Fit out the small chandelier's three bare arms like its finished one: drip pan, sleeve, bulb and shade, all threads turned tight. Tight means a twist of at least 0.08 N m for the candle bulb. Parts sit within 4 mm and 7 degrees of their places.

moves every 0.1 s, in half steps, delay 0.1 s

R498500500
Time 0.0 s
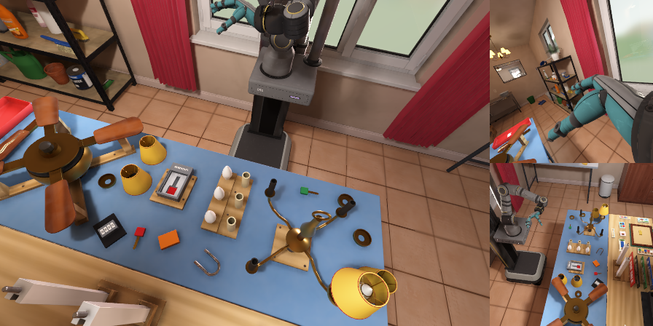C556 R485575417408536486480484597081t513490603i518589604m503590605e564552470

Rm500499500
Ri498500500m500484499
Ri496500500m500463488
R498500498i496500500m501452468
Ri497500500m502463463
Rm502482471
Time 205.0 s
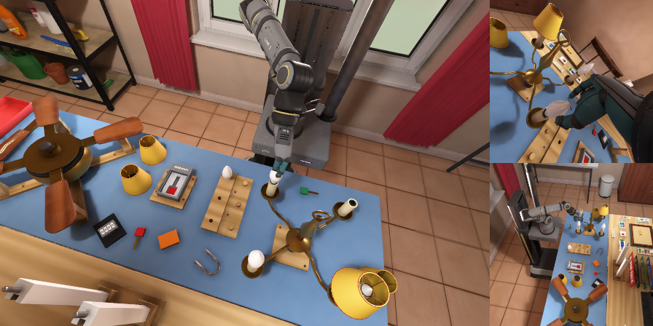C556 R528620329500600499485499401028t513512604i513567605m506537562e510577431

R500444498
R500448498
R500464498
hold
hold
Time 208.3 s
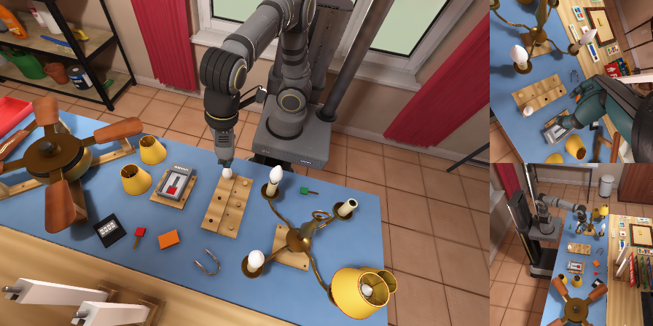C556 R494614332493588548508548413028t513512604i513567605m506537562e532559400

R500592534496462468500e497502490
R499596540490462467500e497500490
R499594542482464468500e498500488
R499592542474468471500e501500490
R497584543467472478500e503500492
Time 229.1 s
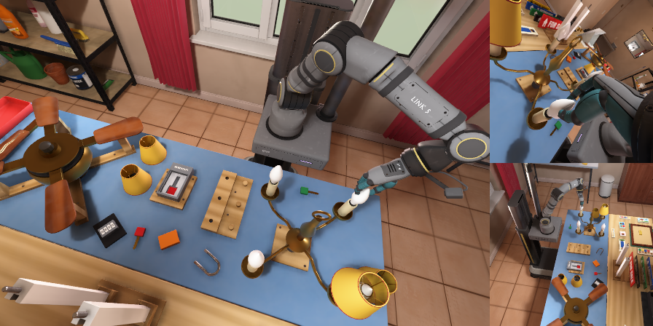C556 R583624313500600499400500500012t514523604i514556605m505537553e554566371

R498500500500436500500t500499500i500501500
R496500501500400498500t500498500i500501500
R498500502500374500500t500498500i500502500
R496500502500362500500t500497500i501502500
R498500502500360502500t500496500i501503500
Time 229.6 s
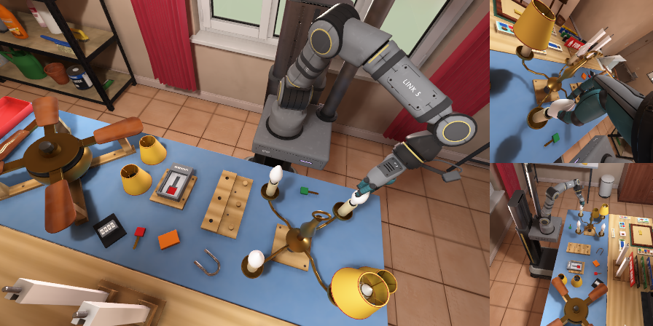C556 R583625313501600500415501447016t514520604i513559605m505537553e552559389

R498500500500358500500t500497500
R500498498498362500500i500502500
R497494494496368499500
R497492494494378499500i500499500
R497494494494384499500i500498499
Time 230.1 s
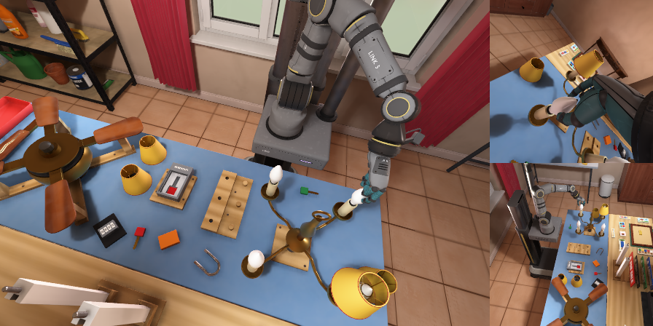C556 R583625314500600502502502400021t514517604i514564606m505537553e554558410

R497496494496388499500
R498498496498386498500t499500500i499499500m500499504
R498498496498378498500
R499498496498370498500m500500505
R499498496498362498500m500500504
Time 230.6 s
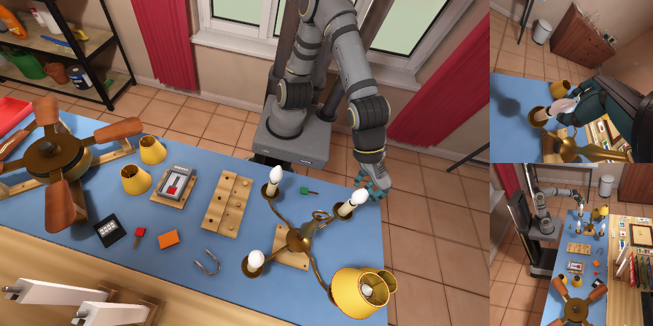C556 R583625314499600502567502426020t513517604i513562605m505536557e548557403

R499498496498358498500t500499500
R500498498498356498500m500500503
R498498498500356498500
R498500500502356498500m500500502
R498500500502360498500
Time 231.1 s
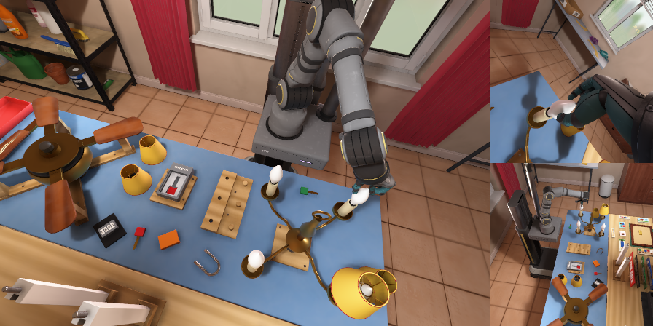C556 R583624313499600500599501514021t513516604i513562605m505537561e552561380

R498500500502376498500
R498500500502398498500
R498500500502432500500
hold
R498498502500486500500
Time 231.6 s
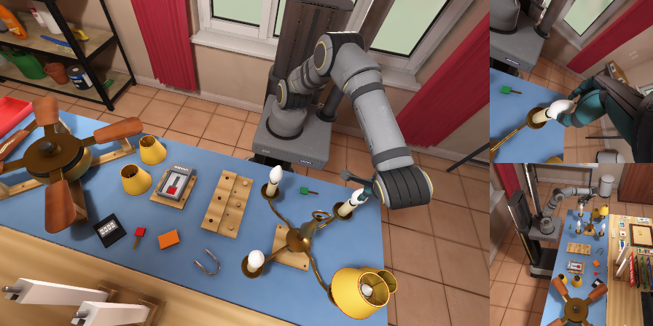C556 R583625313500600500564500577020t513516604i513562605m505536562e555569366

hold
hold
hold
R498500500500504500500t500505500i500495500
R498500500500510500500t500510500
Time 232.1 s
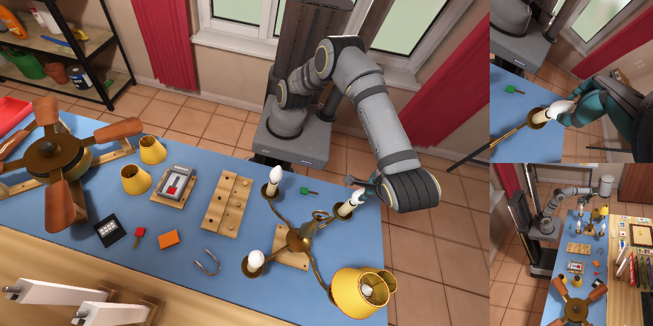C556 R583625313500600500561500579020t513517604i513561605m505536562e555569367

R498500500500522500500i500495500
R498498500500538500500t500499500i500494500
R498500500500572500500t500497500i500495500
R498500500500604500500t500505499i500496499
R496500499500626500500t501513497i501493497m500500498
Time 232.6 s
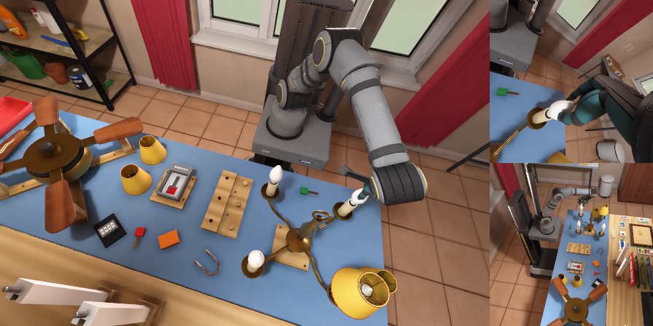C556 R583625313499600500584501554015t512519605i513555606m505536562e553565373

R496500499500636498500t502517496i501490496m500500497
R496500499500640498500t502514497
R498498500500640498500i501488497m500500497
R498500500500640500500m500500497
R496500501500638500500
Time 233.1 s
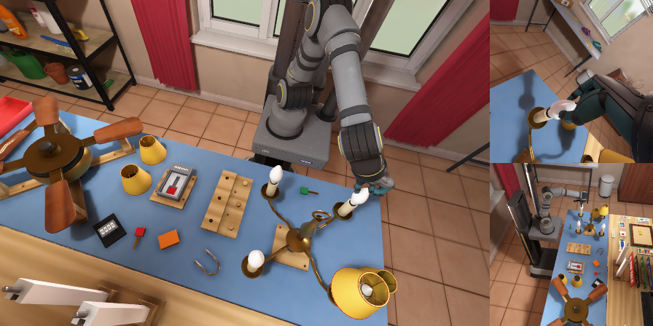C556 R583625313499600501593501462012t512522604i512556605m505537558e549558395

R496500499498632498500
R496500499498624498500t502511497m500500497
R498500498498616498500
R498500498498610500500
R498500500498608500500
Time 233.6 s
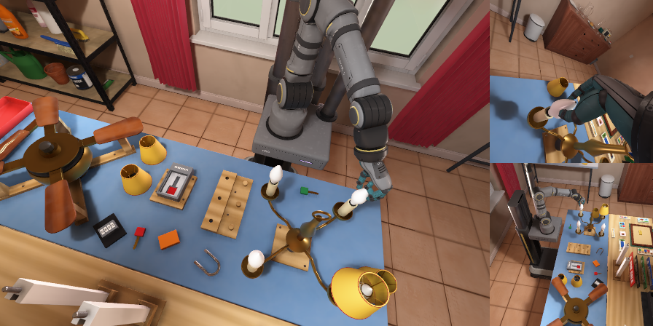C556 R583625313501600501532501405011t513524604i512558605m505537554e550557409

R498500500498612502500t500509497m500501499
R496502501500622502500
R496502501500630502500
R496500499498638502500
R496498499498640502500
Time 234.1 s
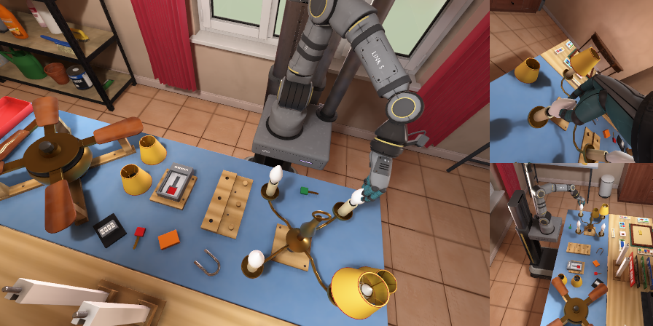C556 R583625313501600501451502413011t514525604i512559606m505537553e555557403

R496498499498642502500e479528335
R496498501498640502500
R496500501501626504500
R496500502501604504500
R496500502501568504500t498509498i502486496m500500499
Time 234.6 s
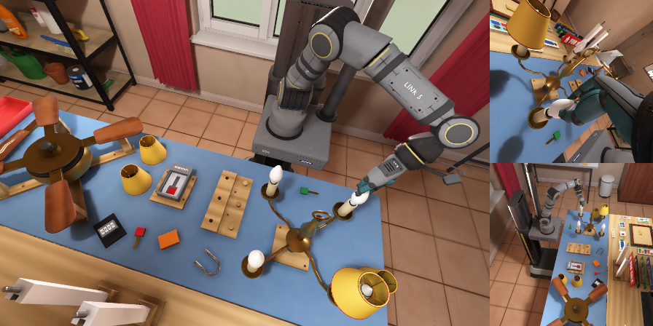C556 R583625313501600500401501484011t514523604i512557605m505537553e553564375

R496500502500536502500
hold
hold
Rt499512497i502488496
hold
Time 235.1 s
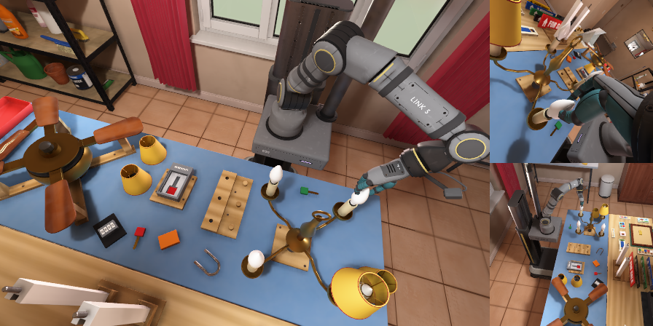C556 R583625313500600499400500501012t513522604i513555605m505537552e554566371

R498498500500500500500
hold
hold
hold
R498498500500500500500
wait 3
R498500502502488500500t499508498i501492498
R498502502502470500500t500502500i501498500
R498502502502434500500t500499500i500501500
R498500502500400498500t500498500i500501500
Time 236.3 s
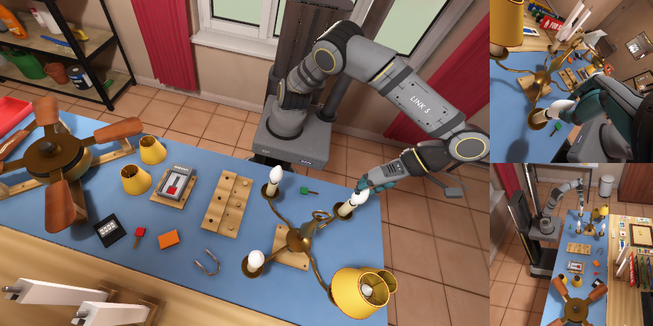C556 R583625313500600500400500492013t513522604i513556605m505537552e554564374

R498500500500374500500i500501500
R498500500500362500500t499497500i500502500
R498500500500358502500t499496500i500503500
R498500500500358500500t500497500
R498498498498362500500
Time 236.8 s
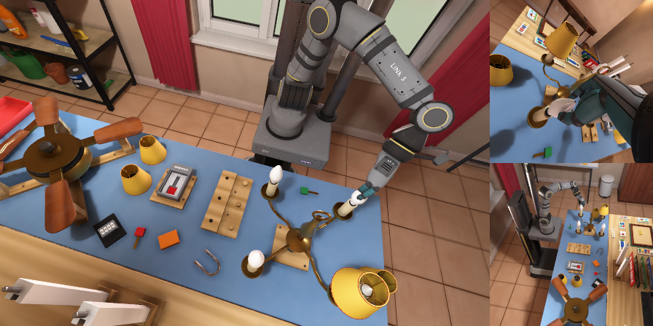C556 R583625313500600502442502419019t512518604i512561605m505537552e554558402

R498494496496368499500
R499492494494378499500i501499499
R497494494496386499500i501498499
R498496496496388499500
R498500496498386498500i500499500
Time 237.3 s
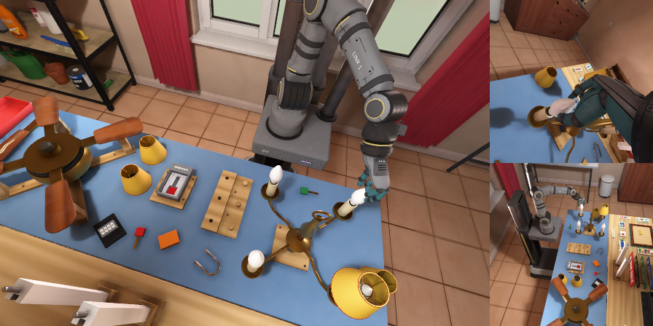C556 R583625313500600501524501403020t513517604i513561605m505537552e550558409

R498500496498378498500
R499500496498370498500
R499498496498362498500
R500496498498358496500
R500498498498356496500m500500502
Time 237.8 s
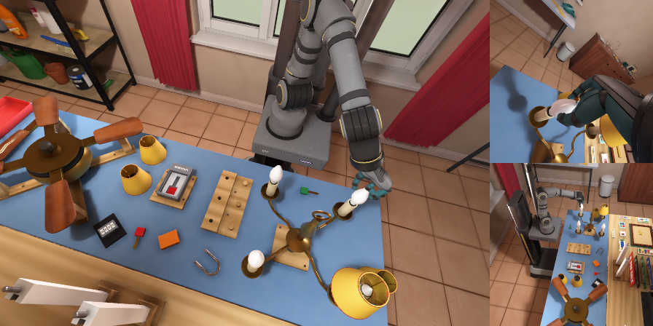C556 R583625313499600501594501465020t513517604i513561605m505537552e549558394

R498498498500356498500i500501500m500500505
R498500500500356498500t500499500
R498500500500360498500m500500505
R498500500502376498500m500500505
R498500500502396500500
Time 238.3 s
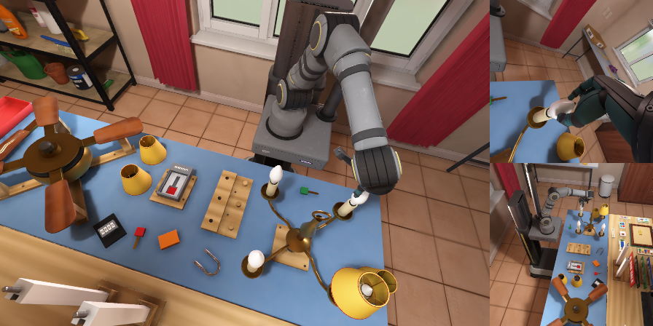C556 R583625313500600499586501551021t513516604i513562605m505537558e553565372

R498500500502432500500m500499503
hold
hold
R498498502500496500500m500500501
hold
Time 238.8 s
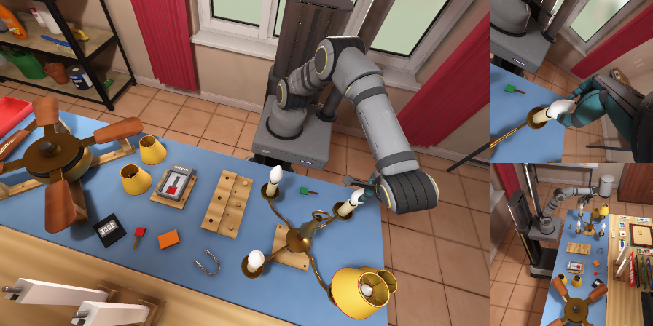C556 R583625313500600500561500579020t513516604i513562605m505536562e555569366

R498498500
R498498500500502500500t500505500i500496500
R498500500500506500500t500510500i500491500
R498500500500516500500t500503500i500498500
R498500500500528500500t500499500
R498500500500554500500t500502500i500499500
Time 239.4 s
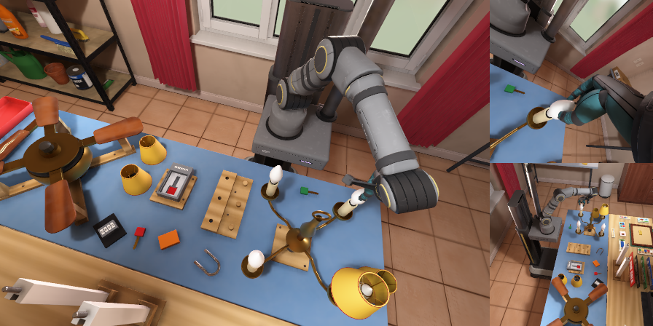C556 R583625313500600500564500576014t512520605i513557605m505536562e554568367

R498500500500588500500t501508499i501493499m500500498
R496498501500616500500t501513497i501488497m500500497
R496498501500632500500t502513497
R496498501500638498500t502513497i501489497m500500497
R496498501500640498500m500500497
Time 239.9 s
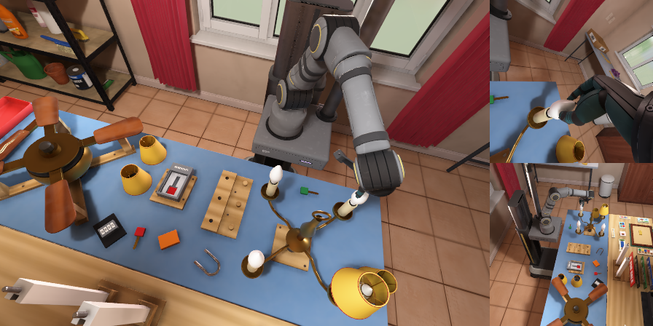C556 R583625313499600500598501520012t511522604i513556605m506537560e551561383

R496500501500642500500
R496500501500642500500t503512497m500500497
R496500501498636500500
R496500501498628498500
R498498500498620498500t502510497m500500498
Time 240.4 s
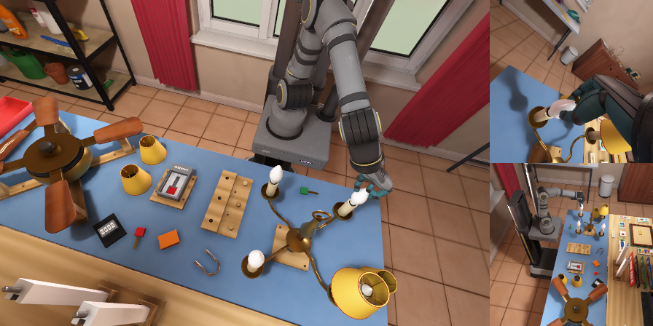C556 R583625313499600501572502431011t512523604i512557605m506537556e548557404

R498498500498612500500
R498500500498608500500
R498500500498608502500m500501498
R498500500498616502500
R498500500498626502500
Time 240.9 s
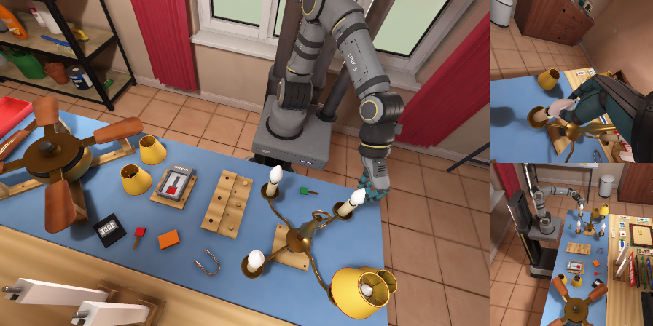C556 R583625313501600501502501400011t513524604i512558605m506537553e554558410

R496500501498634502500
R496500499498640502500t500508498i502486497
R496498499498642502500e480518345
R496498499498642502500
R496500501499632504500
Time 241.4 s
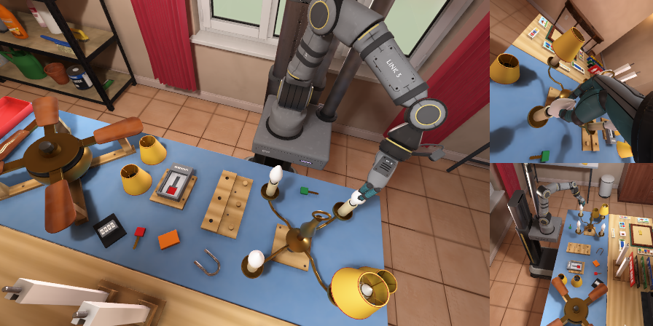C556 R583625313502600501422502438011t513523604i513557605m506538553e552559387

R498500502501616504500
R498500502501586504500
R498500502501552504500
hold
hold
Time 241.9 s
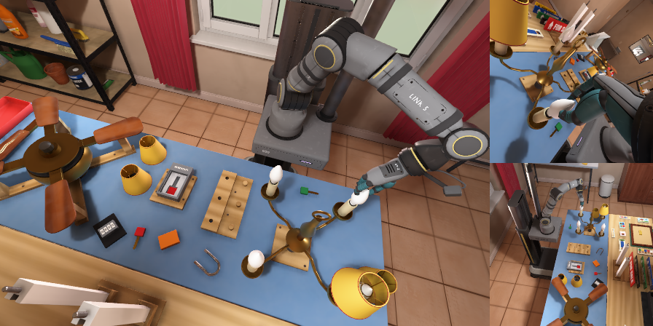C556 R583625313500600499400500498012t513522604i513556605m506538553e555566372

hold
hold
R498500500502488500500t500508498i502491498
R498500500502472500500t500503499i501497499
R498500500502434498500t500499500i500501500
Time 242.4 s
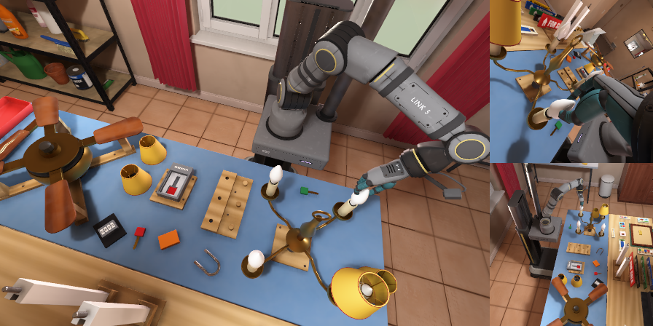C556 R583625313500600500400500498012t513522604i513556605m506538553e554565372

R498500500500400498500t500499500
R498500500500374500500t500498500i500501500
R498500500498362500500t500497500i500502500
R500500500500358502500t500496500i500504500m500500501
R500500500500358500500i500504500m500499505
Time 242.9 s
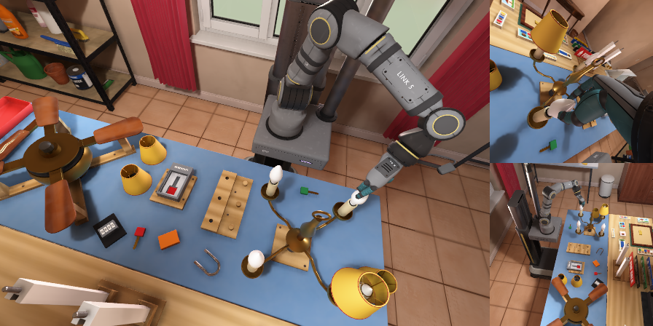C556 R583626313501600501427501432017t513519604i513560605m506538553e553558396

R500498500498362500500i500503500m500498506
R498494498496368499500m500499506
R498492496494378499500m500500505
R497492494494384499500m500501504
R497496494496388499500
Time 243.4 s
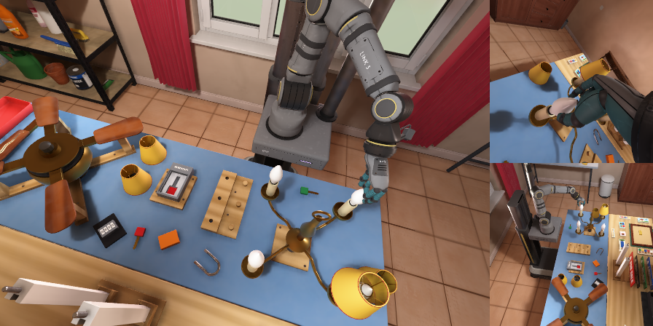C556 R583626314500600502510502400021t513517604i513564605m506536560e552558410

R498498496498388498500i500499500
R498500496498380498500
R498498498498370498500i500499500
R500498498498362498500
R500498498498358498500
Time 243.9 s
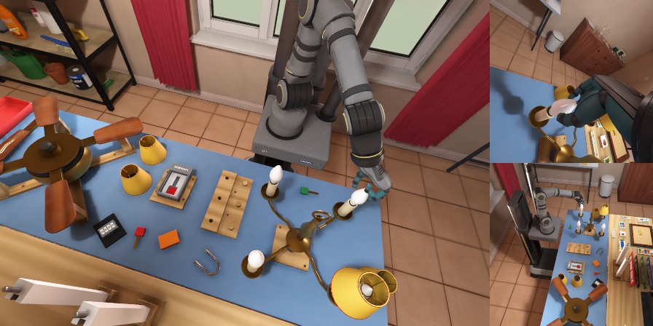C556 R583625314499600501579502439021t513517604i513563605m506537562e548557399

R500498498498356498500m499500501
R498500498500356498500
R496500499500356498500
R496500501502358498500
R496500501502374498500
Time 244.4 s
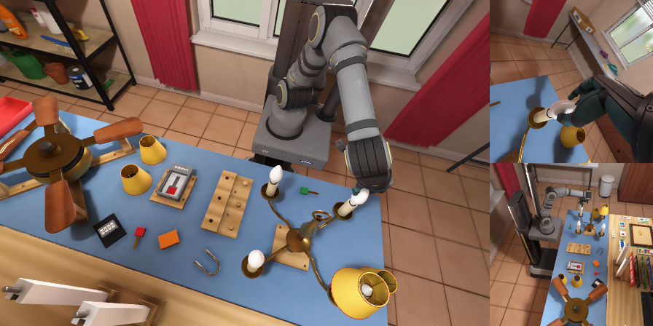C556 R583625313499600500594501533021t513517604i513563605m505537563e553563376

R496500501502396498500
R498500500502432500500
hold
R498498500
hold
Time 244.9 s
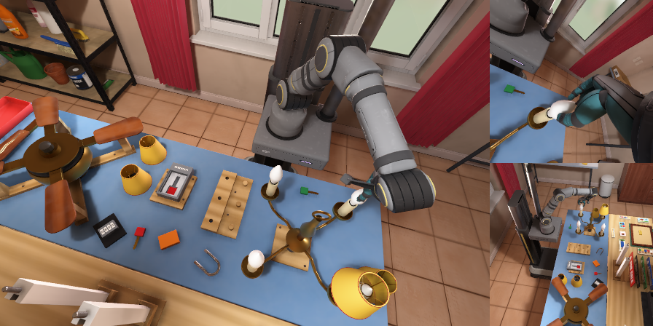C556 R583625313500600500561500579021t513517604i513563605m505537563e555569366

hold
hold
R498500500500504500500t500505500i500494500
R498500500500508500500t500510500i500489500
R498500500500522500500t500504499i500495499m500500499
R498498500500540500500t500509498i501491497m501500497
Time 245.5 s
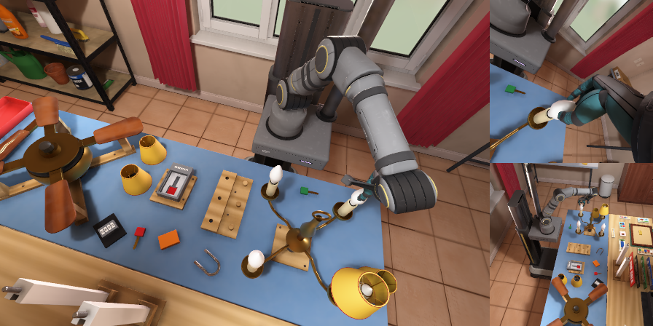C556 R583625313499600501566500575014t513521604i513557606m505537562e555568367

R498498500498572498500t501514496i502487495
R498498500498602498500t502515496m500500497
R498498500500626500500t502510498i501492498m500500497
R498500500500636500500t501505499i500496499
R498500500500640498500m500500497
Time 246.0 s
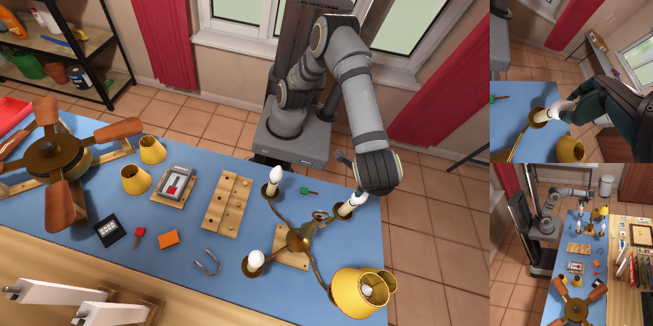C556 R583625313499600500598501520012t513522604i513556605m505537558e551561381

R498500500500640498500t501507499i500494499
R498500500500642498500t502509498i501492498m500500497
R498500498500640500500t502510498i502490498
R498500498500632498500t502511497i502488497m500500498
R498500498498624498500t502511497i502486496m500501498
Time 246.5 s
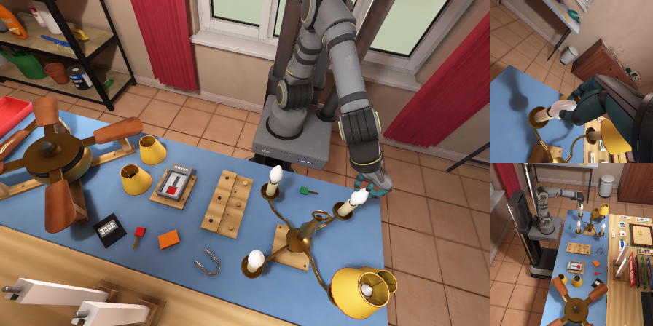C556 R583626313499600501572501430011t513524604i513557605m505537555e548557403

R498500498498614498500t502511497i502485496
R498500498498608500500i501485496
R498500498498608500500
R498500498498612502500
R496502499500622502500
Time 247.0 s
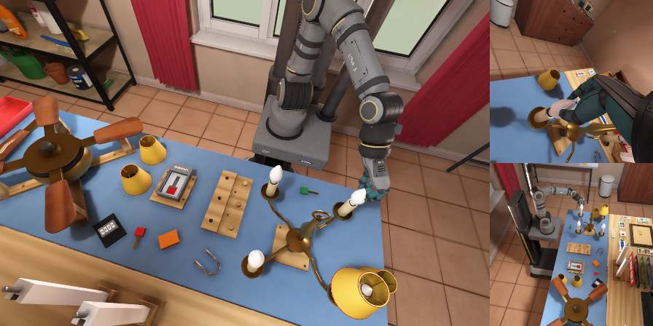C556 R583626313501600501503501400011t513525604i512558605m505538553e553558410

R496500499500630502500
R494500499498638502500
R494500499498640502500
R494498499498642502500
R494498499498640502500
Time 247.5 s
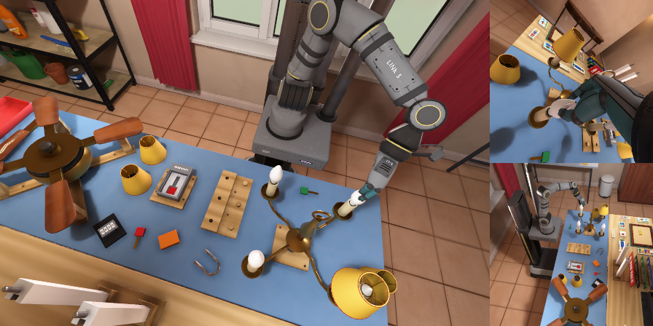C556 R583626313502600500422502437011t515524604i512557605m505538553e552559390

R494500501501626504500t498511497
R494500503501604504500
R497500504502570504500
R497500504
Rt503513496i502488496
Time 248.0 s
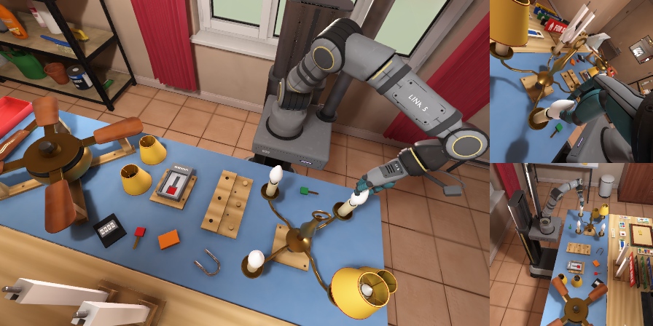C556 R583625313500600499400500498011t511523604i513555605m505538553e554566371

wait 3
Rt502507499i500494499
Rt499500500i499500500
Rt500499500i500501500
Rt500498500i500501500
Rt500498500i500502500
Rt500497500i500502500
Rt501494500i500506500m500499503
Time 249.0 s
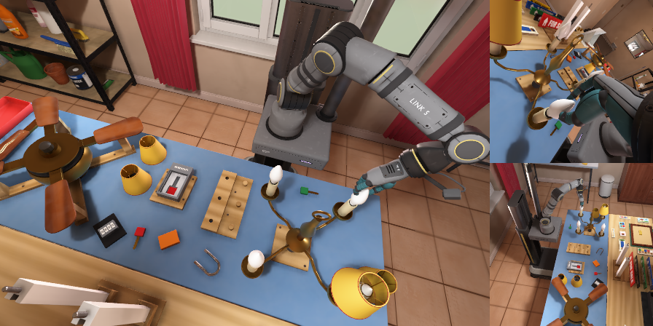C556 R583626313500600500400500500015t511520604i514558605m505538553e554566370

Rt501495500i499506500m500500505
Rt501497500i499504500m500500505
Rt501499500m500500505
Rm500499504
Rm500499504
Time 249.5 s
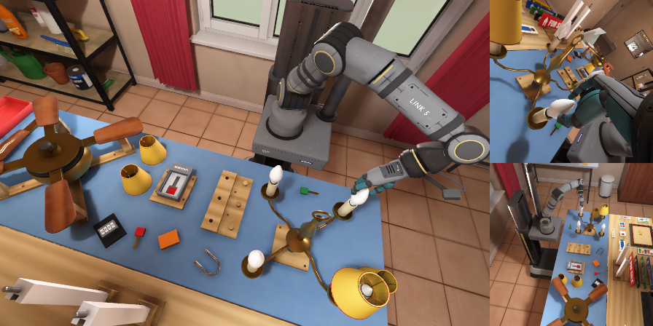C556 R583626313500600500400500500022t512515604i513563605m505537559e554566370

hold
hold
R498500500500490500500t501502500i500498500
R498500500500474500500t501508499i501493499m500500499
R498500500500448500500t500503500i500498500m500501500
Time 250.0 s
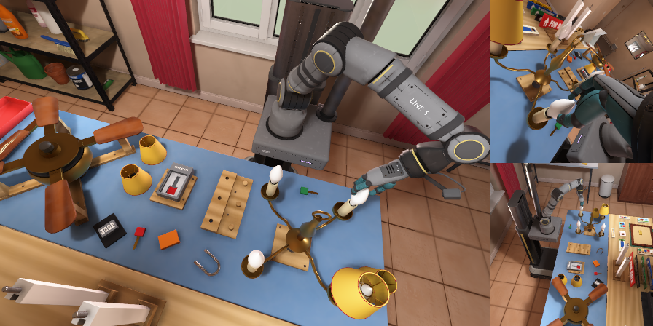C556 R583626313500600500400500495019t513517604i513561605m505536562e554566371

R498498500500426498500t500499500i500501500m500500501
R498498500500408500500m500500501
R498498500500404500500
R498500500500412500500
R498500500500426500500
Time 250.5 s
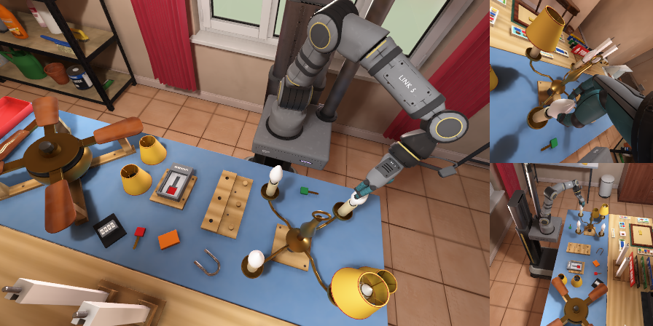C556 R583626313500600500419500442021t513516604i513562605m505537563e552559388

R498498500498452500500
R498498498498474500500
R498498498
hold
hold
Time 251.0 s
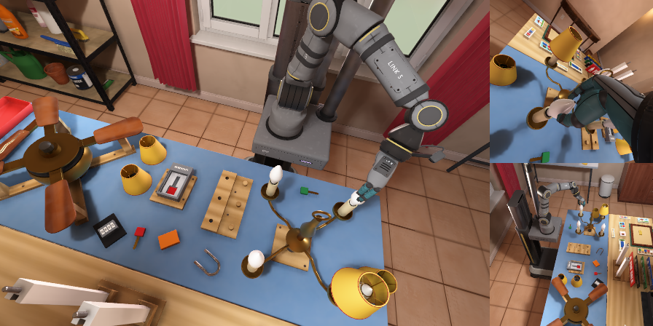C556 R583626313500600500433500426021t513516604i513562605m505537563e553558396

hold
R498500500500504500500t500505500i500496500
R498500500500508500500t500510500i500490500
R498500500500522500500t500503500i500498500
R498500498502536500500t501507499i501494499m500500498
R498500498502558500500t501511497i501489497m500500497
R498500498500574500500t502514496i502487496
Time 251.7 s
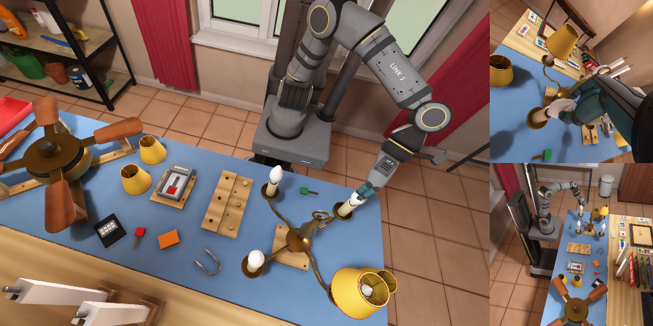C556 R583626313500600500424500435013t513522604i513558605m505537562e552559389

R498500498500586500500t502514496i502486496m500500497
R498500500500588500500t504514496m500500497
R498500500500580500500t505514496
R498502500500566502500i500488497m500500497
R498502500500544502500t508514497
